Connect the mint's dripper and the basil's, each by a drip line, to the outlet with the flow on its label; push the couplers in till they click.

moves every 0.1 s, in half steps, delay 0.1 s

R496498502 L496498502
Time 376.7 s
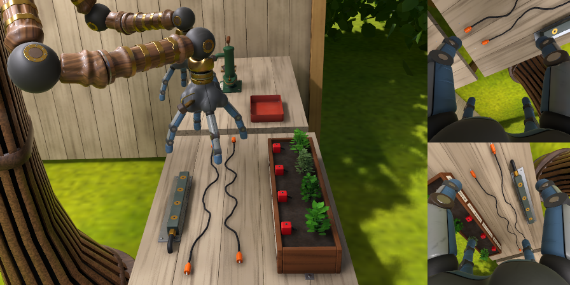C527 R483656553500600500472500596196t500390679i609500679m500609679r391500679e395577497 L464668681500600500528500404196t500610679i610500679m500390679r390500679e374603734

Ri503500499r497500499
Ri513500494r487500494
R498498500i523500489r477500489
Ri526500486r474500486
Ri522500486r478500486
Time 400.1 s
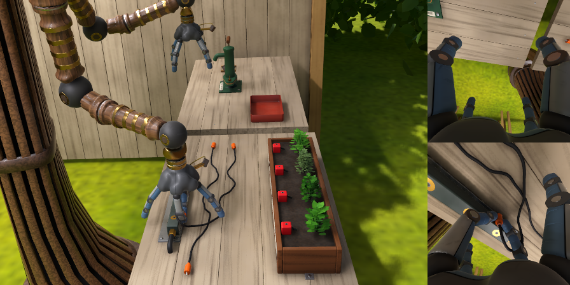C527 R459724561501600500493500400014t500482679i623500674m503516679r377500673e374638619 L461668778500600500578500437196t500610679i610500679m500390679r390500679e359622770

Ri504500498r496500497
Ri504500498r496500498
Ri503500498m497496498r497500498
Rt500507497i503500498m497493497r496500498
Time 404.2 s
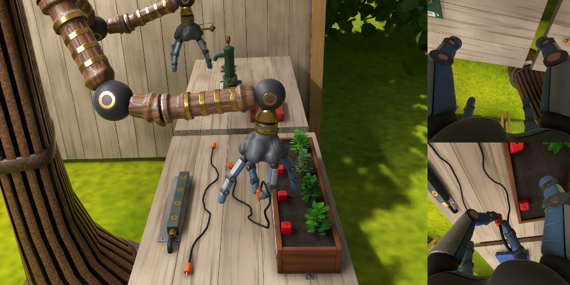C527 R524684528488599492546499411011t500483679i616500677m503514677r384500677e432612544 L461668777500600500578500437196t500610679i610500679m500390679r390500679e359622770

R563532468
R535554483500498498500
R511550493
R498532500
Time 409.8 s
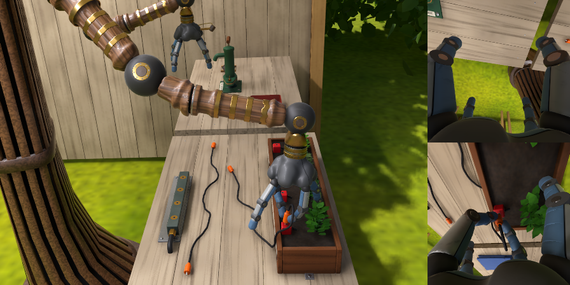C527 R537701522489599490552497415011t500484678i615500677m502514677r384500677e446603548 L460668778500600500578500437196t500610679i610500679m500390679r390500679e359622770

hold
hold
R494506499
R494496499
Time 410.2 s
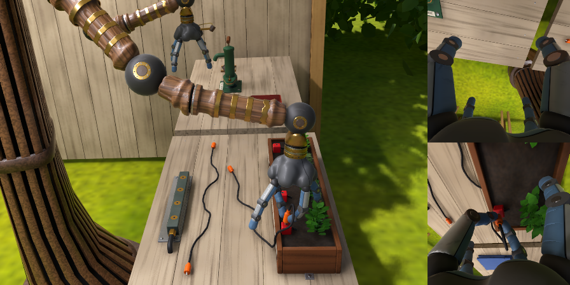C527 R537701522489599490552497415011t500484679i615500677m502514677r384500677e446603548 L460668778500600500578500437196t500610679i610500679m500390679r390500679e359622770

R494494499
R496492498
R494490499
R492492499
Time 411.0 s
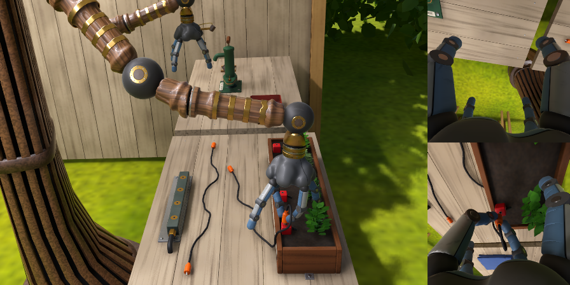C527 R536701521489599490552497415011t500484679i615500677m502514677r384500677e444604547 L461668778500600500578500437196t500610679i610500679m500390679r390500679e359622770

R494512503
R494516503
R494516503
hold
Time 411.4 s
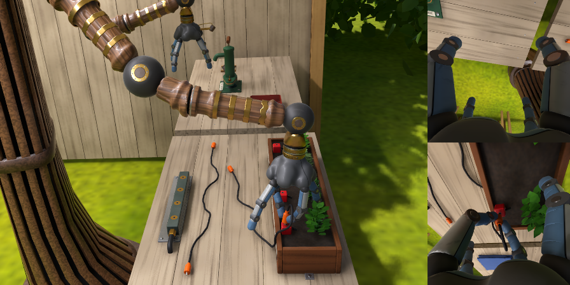C527 R536701522489599490552497415011t500484679i615500677m502514677r384500677e445604548 L460668778500600500578500437196t500610679i610500679m500390679r390500679e359622770

hold
R492506499
R492496499
R494492499
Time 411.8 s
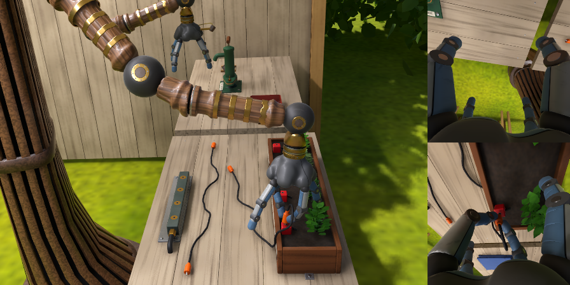C527 R536701522489599490552497415011t500484679i615500677m502514677r384500677e444604547 L461668778500600500578500437196t500610679i610500679m500390679r390500679e359622770

R498492500
R502492504
R505494508
R503498506
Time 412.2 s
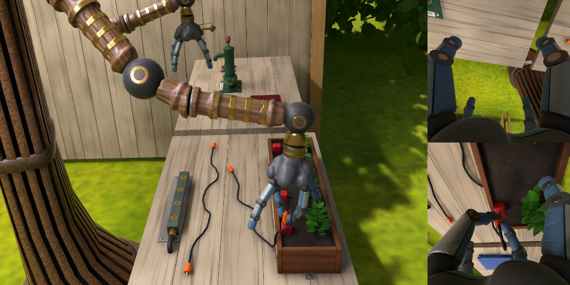C527 R536700522488599490552497414011t500483679i615500677m502514677r384500677e445604548 L461668777500600500578500437196t500610679i610500679m500390679r390500679e359622770

R500502504
R498506502
R498508500
R496510500
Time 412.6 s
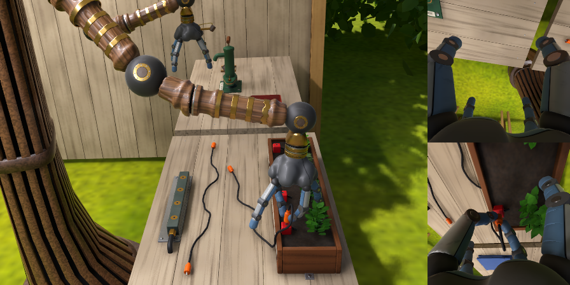C527 R537701522488599490552497415011t500483679i615500677m502514677r384500677e446603549 L461668778500600500578500437196t500610679i610500679m500390679r390500679e359622770

R494512501
R494512501
hold
hold
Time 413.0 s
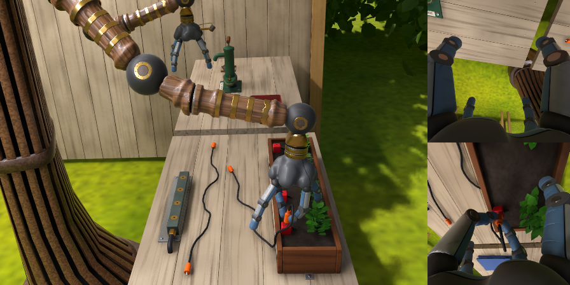C527 R537701523489599490552497415011t500484679i615500677m502514677r384500677e447603549 L460668778500600500578500437196t500610679i610500679m500390679r390500679e359622770

R494502499
R494492499
R496490498
R496488498
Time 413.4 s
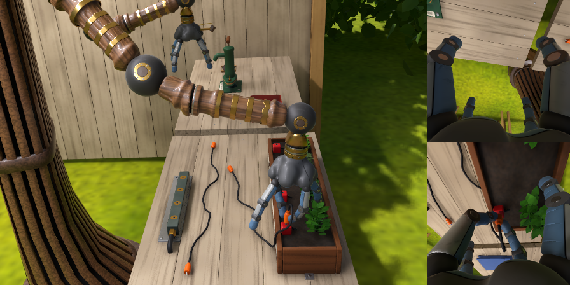C527 R537701522489599490552497415011t500483679i615500677m502514677r384500677e445604548 L461668778500600500578500437196t500610679i610500679m500390679r390500679e359622770

R495490494
R495494494
R496500496
R496504500
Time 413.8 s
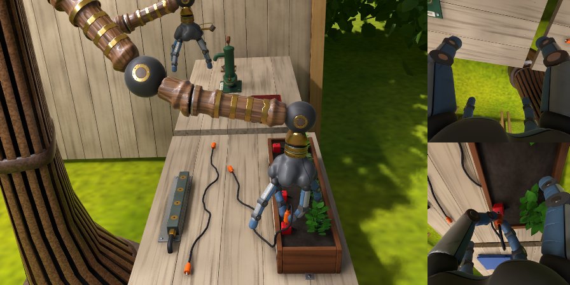C527 R537700521489599490552497414011t500483679i615500677m502514677r384500677e445603548 L461668778500600500578500437196t500610679i610500679m500390679r390500679e359622770

R498506502
R498506502
R496512502
R494516503
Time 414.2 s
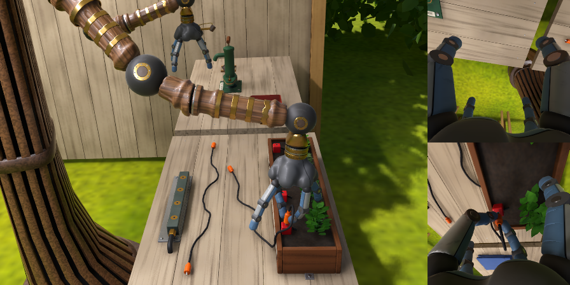C527 R537701521488599490552497414011t500484679i615500677m502514677r384500677e446603548 L461668778500600500578500437196t500610679i610500679m500390679r390500679e359622770

hold
hold
R494506499e504494496
R494496499
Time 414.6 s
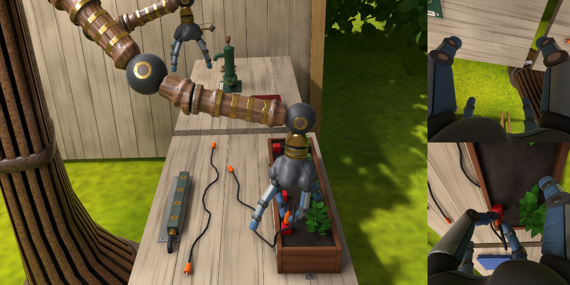C527 R537701522489599490552497415011t500484679i615500677m502514677r384500677e446602548 L460668778500600500578500437196t500610679i610500679m500390679r390500679e359622770

R494492499
R496490500
R493492507
R489496513
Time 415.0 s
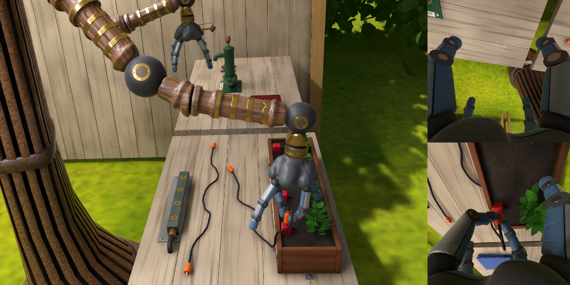C527 R537700521489599490552497414011t500483679i615500677m502514677r384500677e445603547 L461668777500600500578500437196t500610679i610500679m500390679r390500679e359622770

R491500511
R496502504
R498506502
R498508500
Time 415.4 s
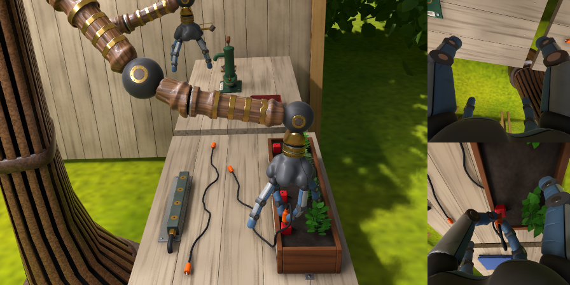C527 R536701523489599490552497415011t500483679i615500677m502514677r384500677e444604547 L461668778500600500578500437196t500610679i610500679m500390679r390500679e359622770

R496510500
R494516503
hold
hold
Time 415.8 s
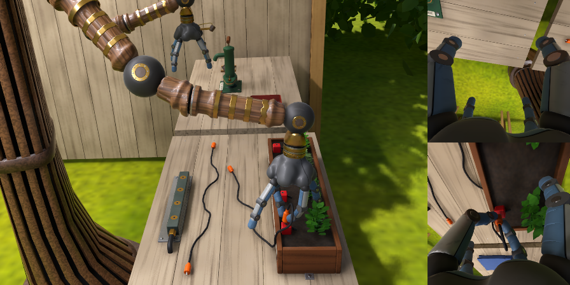C527 R536701523489599490552497415011t500484679i615500677m502514677r384500677e445604548 L460668778500600500578500437196t500610679i610500679m500390679r390500679e359622770

hold
R494506499
R494496499
R494492499
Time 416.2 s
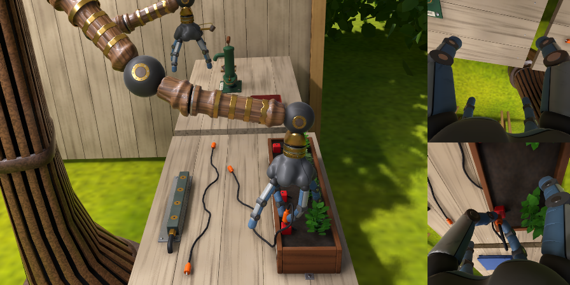C527 R536701523488599490552497415011t500483679i615500677m502514677r384500677e444604548 L461668778500600500578500437196t500610679i610500679m500390679r390500679e359622770

R496490498
R493492495
R491494491
R492498495
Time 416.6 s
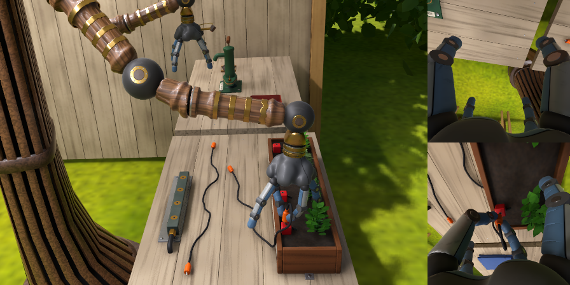C527 R535700522488599490552497414011t500483679i615500677m502514677r384500677e443605547 L461668777500600500578500437196t500610679i610500679m500390679r390500679e359622770

R496504498
R498508502
R498506502
R494510503
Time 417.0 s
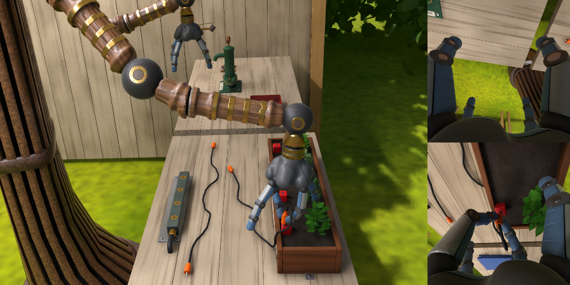C527 R535701521489599490552497415011t500483679i615500677m502514677r384500677e444604547 L461668778500600500578500437196t500610679i610500679m500390679r390500679e359622770

R494516503
hold
hold
hold
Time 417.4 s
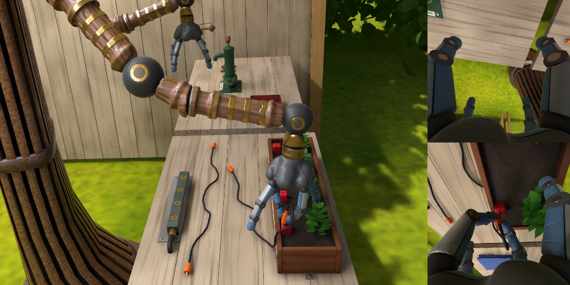C527 R535701521489599490552497415011t500483679i615500677m502514677r384500677e444604547 L460668778500600500578500437196t500610679i610500679m500390679r390500679e359622770

R492504501
R492492501
R494482501
R494474501
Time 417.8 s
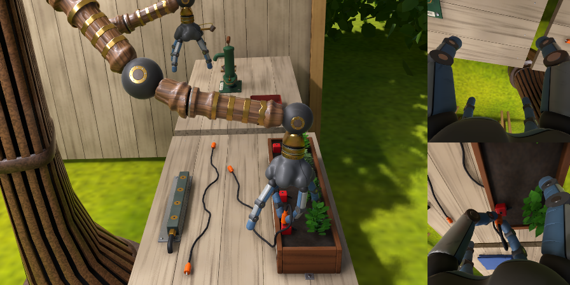C527 R535700521488599490552497415011t500483679i615500677m502514677r384500677e442605547 L461668778500600500578500437196t500610679i610500679m500390679r390500679e359622770

R482478502503500494500
R470486505507500487500
R464490505507500487500
R464490505507500487500
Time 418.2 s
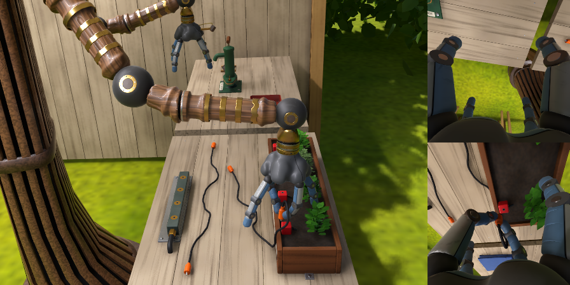C527 R531696522495600493552497414011t500483679i615500677m502514677r384500677e431613545 L461668778500600500578500437196t500610679i610500679m500390679r390500679e359622770

R466490505507500485500e442534499
R470492503507500487500
R482494502503500494500
R492498503
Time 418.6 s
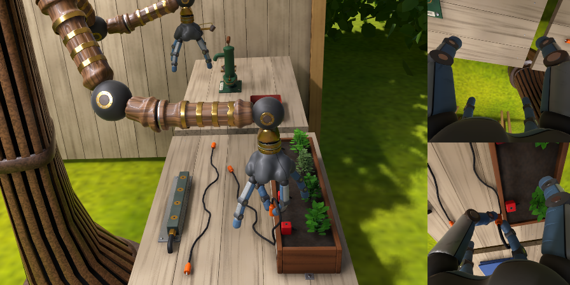C527 R525695522504600498551496414011t500483679i615500677m502514677r384500677e419619546 L460668778500600500578500437196t500610679i610500679m500390679r390500679e359622770

R498500502500500500500
hold
hold
R510498499498500502500
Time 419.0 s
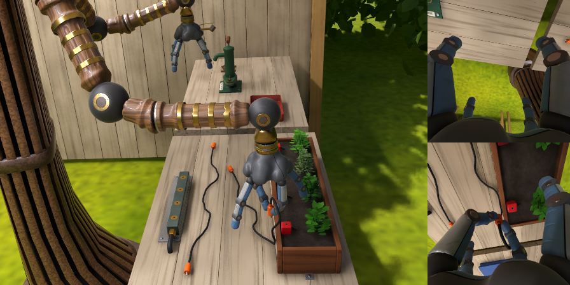C527 R525695523504600498551496414011t500483679i615500677m502514677r384500677e420619546 L461668778500600500578500437196t500610679i610500679m500390679r390500679e359622770

R524500500496500504500
R532500499494500505500
R532500499494500505500
R532500497494500505500
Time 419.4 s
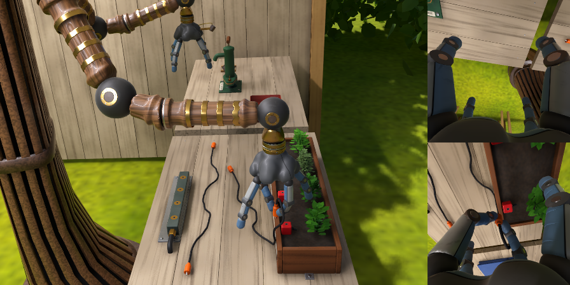C527 R531696522501600495551495414011t500483679i615500677m502514677r384500677e429614545 L461668778500600500578500437196t500610679i610500679m500390679r390500679e359622770

R528502500494500503500
R514504501
R502508500500500500500
R496512500
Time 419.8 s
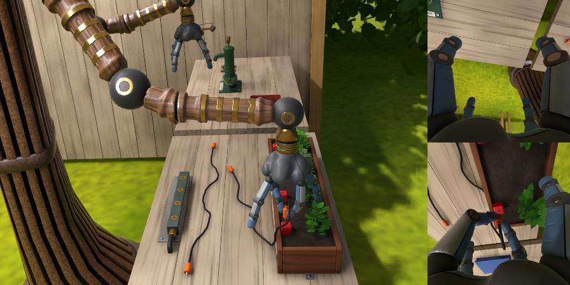C527 R536697522499600492552494415011t500483679i615500677m502514677r384500677e435610545 L461668778500600500578500437196t500610679i610500679m500390679r390500679e359622770

R496512500
R496508502
R498506502
R498508502
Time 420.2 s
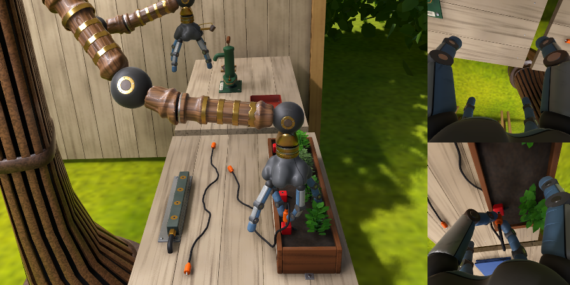C527 R536700522499600493552494414011t500483679i615500677m502514677r384500677e436610546 L461668778500600500578500437196t500610679i610500679m500390679r390500679e359622770

R498508500
R496510500
R494516503
hold
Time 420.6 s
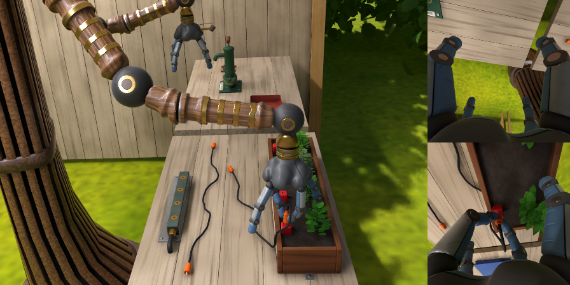C527 R536701522499600492552494415011t500483679i615500677m502514677r384500677e436610546 L460668778500600500578500437196t500610679i610500679m500390679r390500679e359622770

hold
hold
R496504498
R494496497
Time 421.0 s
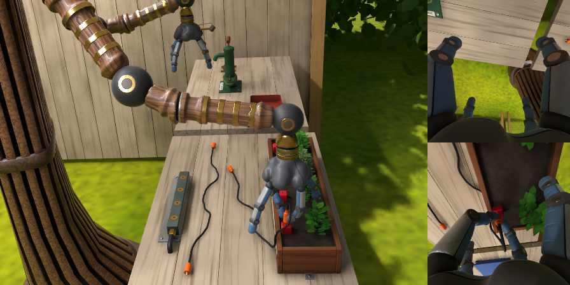C527 R536701522499600492552494415011t500483679i615500677m502514677r384500677e436610546 L460668778500600500578500437196t500610679i610500679m500390679r390500679e359622770

R496490496
R496488496
R498490498504500498500
R498494502508500497500
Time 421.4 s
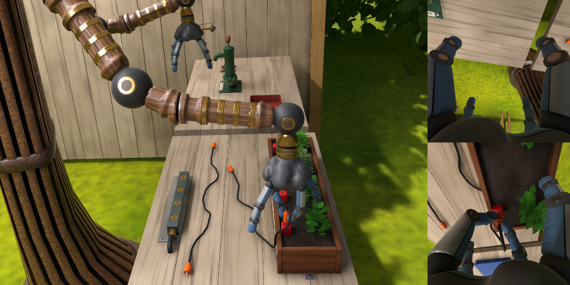C527 R536700522499600493552495414011t500483679i615500677m503514677r384500677e435610546 L461668778500600500578500437196t500610679i610500679m500390679r390500679e359622770

R498498502506500499500
R498500502
R498502502
R496504500
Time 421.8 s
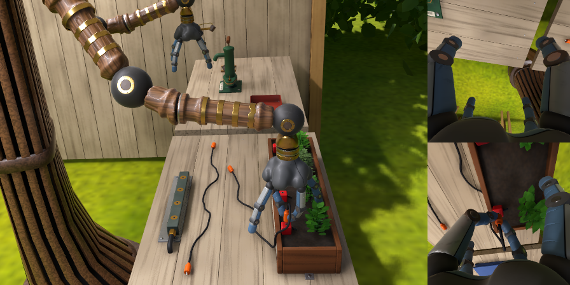C527 R536700522499600497552498414011t500483679i615500677m503514677r384500677e436609546 L461668778500600500578500437196t500610679i610500679m500390679r390500679e359622770

R496504500
R496506500
R496510500
R496512500
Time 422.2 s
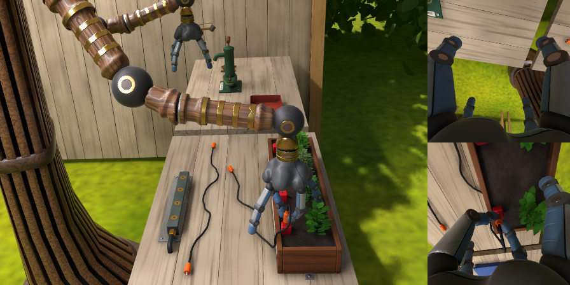C527 R536701522499600497552498414011t500483679i615500677m503514677r384500677e436609546 L460668778500600500578500437196t500610679i610500679m500390679r390500679e359622770

R494512501
hold
hold
R494512501t500524484i501500500m497468477r499500499
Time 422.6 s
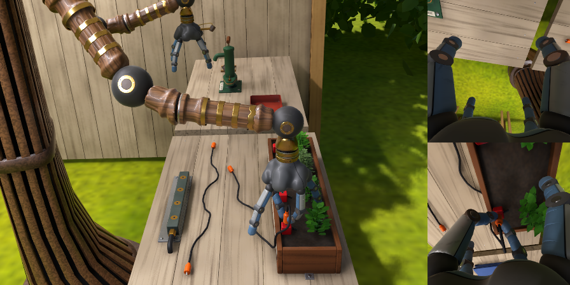C527 R536702522500600497552497414011t500484679i615500677m503514677r384500677e436610546 L460668778500600500578500437196t500610679i610500679m500390679r390500679e359622770

R494516501t500535473i502500499m497455460r498500499
R492520501t500538470i501500500m497452455r499500499
R490526503
R490532503i499500501r501500500
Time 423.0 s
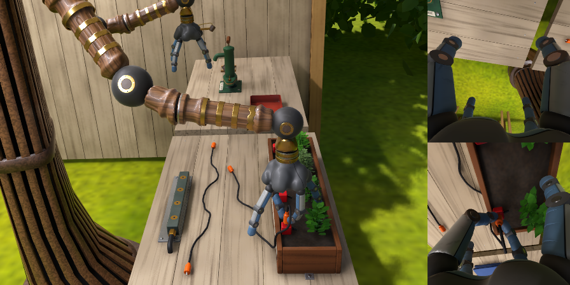C527 R536702522500600496552497414010t500485678i617500676m503514676r383500676e436610546 L460668778500600500578500437196t500610679i610500679m500390679r390500679e359622770

R490534501
R490530503
hold
hold
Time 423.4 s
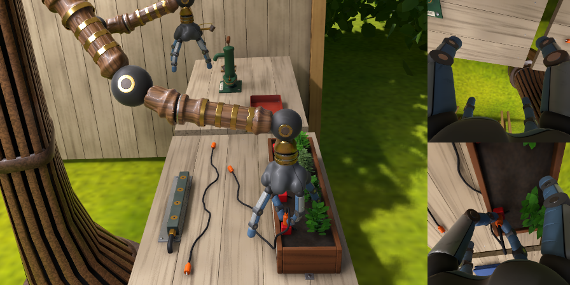C527 R536703522500600496551497414010t500485678i616500677m503514676r384500677e437610547 L460668778500600500578500437196t500610679i610500679m500390679r390500679e359622770

R496514500e510492497
R500502500
R500496500
R500490500
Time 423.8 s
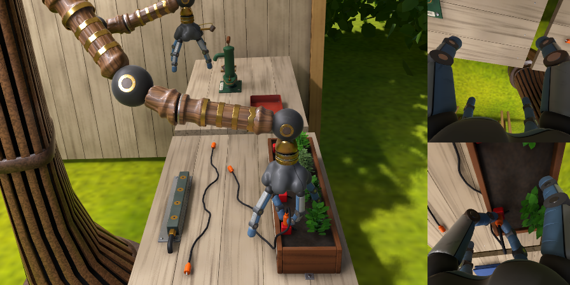C527 R536703522499600497552498414010t500485678i616500677m503514677r384500677e437609546 L461668778500600500578500437196t500610679i610500679m500390679r390500679e359622770

hold
hold
hold
hold
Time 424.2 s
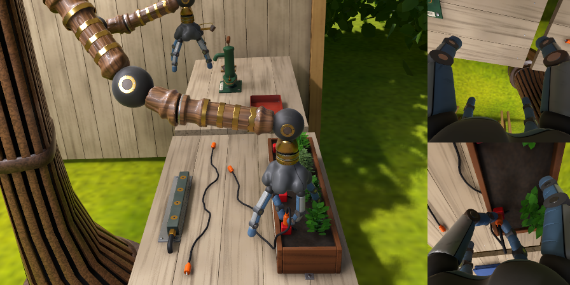C527 R536703522499600497552498414010t500484678i616500677m503514677r384500677e436609545 L461668778500600500578500437196t500610679i610500679m500390679r390500679e359622770

R500494500t500530479m497461469
R500496500t500511494m499485491
Rt500499500m500501500
Rm500501500
Rt500499499m500501499
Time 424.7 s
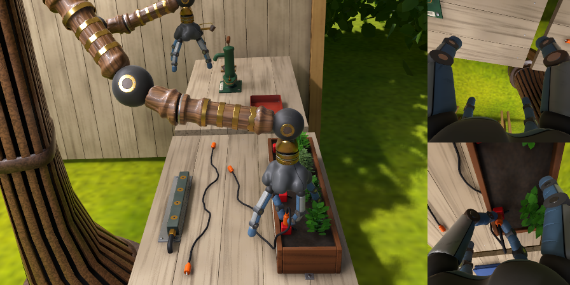C527 R536703522499600497552498414014t500482679i616500677m503515677r384500677e437609546 L460668778500600500578500437196t500610679i610500679m500390679r390500679e359622770

Rt500499499m500502500
Rt500495499i506500497m500506500r495500498
R496498502t500494500i517500491m498507501r483500491
Ri517500490m497506501r480500488
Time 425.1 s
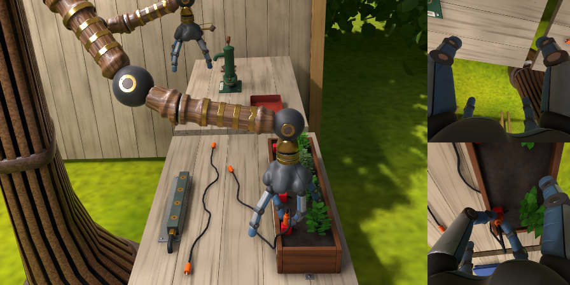C527 R537703522499600497552497414021t500478678i619500676m503519677r382500676e437609546 L461668778500600500578500437196t500610679i610500679m500390679r390500679e359622770

R496498500i516500489r480500488
Rt500500501i513500490m499502501r487500491
Ri512500491r490500493
Rt500501500r494500495
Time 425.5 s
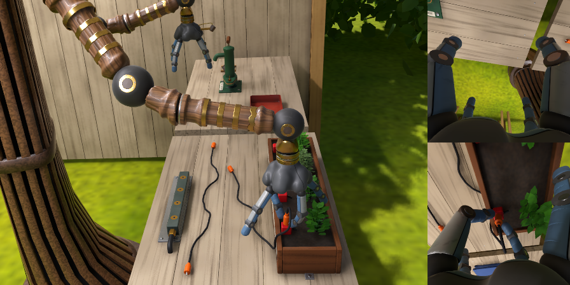C527 R536703522499600497552497414029t500475679i639500663m501524678r359500662e437609546 L461668778500600500578500437196t500610679i610500679m500390679r390500679e359622770

Ri505500496m499501500
R496488502
R496466502r499500499
R496442500
